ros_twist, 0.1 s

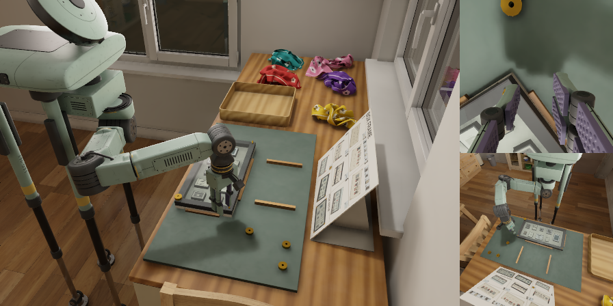R 656 -167 98, -1 1 -100, -54 -84 0, 33. Base. Camera 909 -988 922, -22 78 -59, 97 26 -2

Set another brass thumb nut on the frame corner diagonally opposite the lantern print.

twist: {linear: {x: 0.193, y: -0.052, z: 0.004}, angular: {x: -0.07, y: -0.08, z: 1.79}}
gripper: {position: 0.036}
cmd_vel: {linear: {x: 0.000, y: 0.000}, angular: {z: 0.00}}
